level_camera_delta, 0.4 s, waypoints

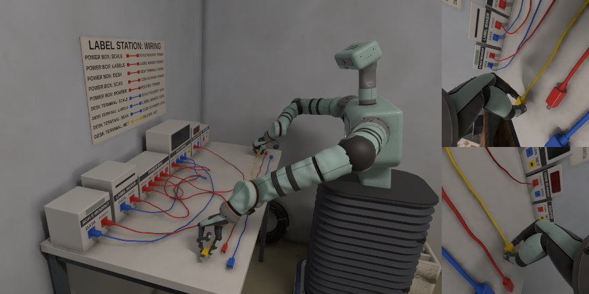R 227 548 1453, 12 90 42, -96 0 28, 6, tips 13 25 104, 13 51 105, 6 37 57. L -21 545 658, -14 90 -41, 95 0 -32, 5, tips 13 -26 104, 13 -50 105, 6 -37 54. Base. Camera 574, 1 34 94, 100 -4 0

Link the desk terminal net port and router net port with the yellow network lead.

R497454508500478500494t500505499i501496499m500500500 L511440561500521500495t501493499i501506499m500499500 B499499500
